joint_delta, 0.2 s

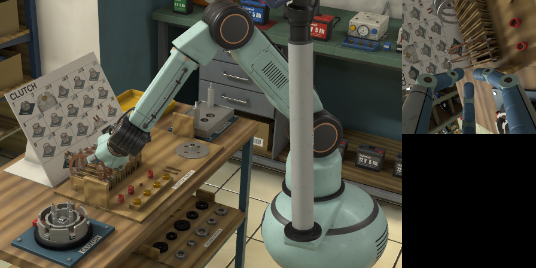R joints -46 29 109 -75 58 -21, 480 229 161, 65 -43 -63, -23 67 -71, 17, tips 0 -17 147, 14 8 146, -14 8 147. Torso joints 293. Base. Camera -481 1501 1049, 41 -79 -46, -88 -48 3

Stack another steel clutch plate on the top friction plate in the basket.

R576443540512416487501t500500500i500500500m500500500 B500500500
